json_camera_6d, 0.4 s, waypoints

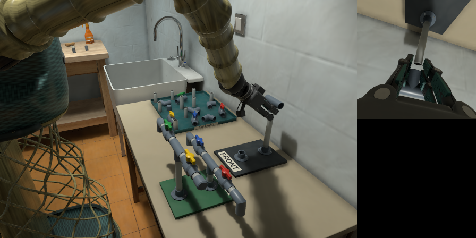R 343 -28 969, 73 42 54, -35 -45 82, 26. Base. Camera 653, -2 -88 -48
{"arm": {"position": [0.343, -0.028, 0.969], "rotation": [-0.590, 0.788, 0.178, -0.348, -0.447, 0.824], "gripper": 0.026}, "base": [0.000, 0.000, 0.000]}

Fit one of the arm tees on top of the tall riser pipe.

{"arm": {"position": [0.344, -0.022, 0.974], "rotation": [-0.590, 0.787, 0.178, -0.348, -0.447, 0.824], "gripper": 0.001}, "base": [0.000, 0.000, 0.000]}
